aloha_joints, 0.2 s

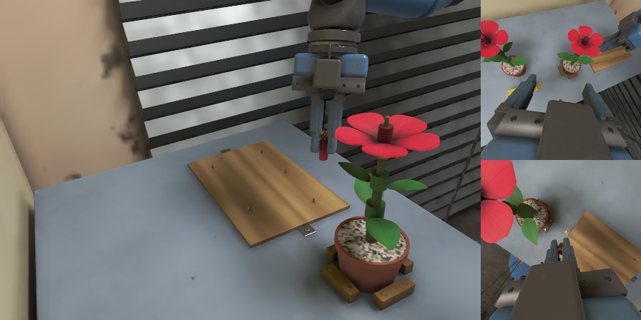R joints -1 13 91 10 -86 -31, 579 -166 151, 30 18 -94, 54 -84 0, 11. L joints -3 1 116 27 -82 -36, 536 91 258, 51 -48 -72, -69 -73 0, 94. Torso joints 785. Base. Camera 959 144 411, -51 -70 -50, -78 63 -7
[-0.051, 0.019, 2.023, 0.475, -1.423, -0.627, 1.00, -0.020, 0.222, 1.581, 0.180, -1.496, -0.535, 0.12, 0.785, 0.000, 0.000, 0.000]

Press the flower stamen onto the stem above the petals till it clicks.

[-0.051, 0.018, 2.024, 0.475, -1.423, -0.627, 1.00, -0.053, 0.264, 1.673, 0.176, -1.630, -0.485, 0.07, 0.785, 0.000, 0.000, 0.000]
